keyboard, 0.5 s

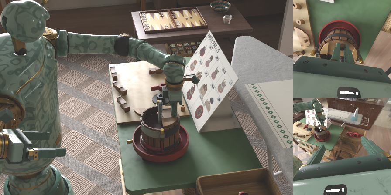R -263 721 779, 82 38 43, 54 -26 -80, 110. L 81 994 1244, 0 100 0, 6 0 -100, 13. Base. Camera 1172, -2 60 80, 100 3 0

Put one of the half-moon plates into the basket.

L> f21 x13
